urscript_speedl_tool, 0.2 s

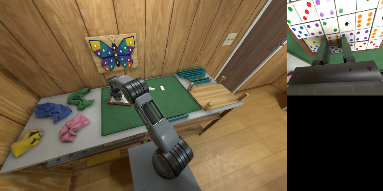R -221 643 543, -1 100 0, 99 1 -12, 29. Base. Camera 689, 0 75 67, 100 0 0

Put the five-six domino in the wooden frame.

speedl(in_tool([0.000, -0.002, 0.000, 0.00, 0.00, 0.00]), a=5)
rq_move(148)
set_base([0.000, 0.000, 0.00])
